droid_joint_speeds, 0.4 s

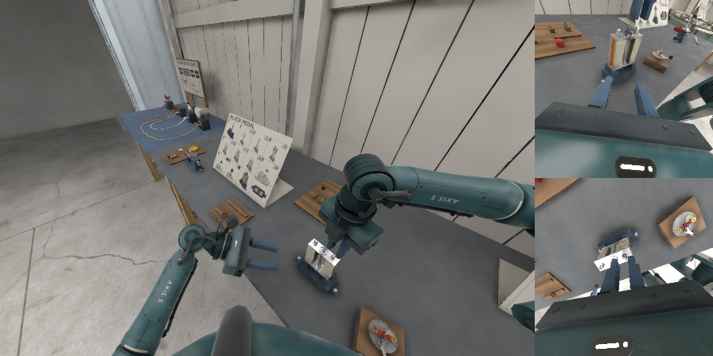R joints 75 59 -76 135 -94 97 141, 322 -204 165, 1 0 -100, -92 -39 -1, 16. L joints 12 6 -24 101 -103 83 -68, 359 -62 94, -17 -93 -34, -98 19 -2, 40. Torso joints 445. Base. Camera 115 -12 547, 79 -11 -60, -14 -99 0

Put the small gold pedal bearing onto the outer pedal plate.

[0.12, 0.04, -0.04, -0.14, -0.25, -0.02, -0.70, 0.69, 0.00, 0.00, 0.00, 0.00, 0.00, 0.00, 0.00, 0.63, 0.000, 0.000, 0.000, 0.000]
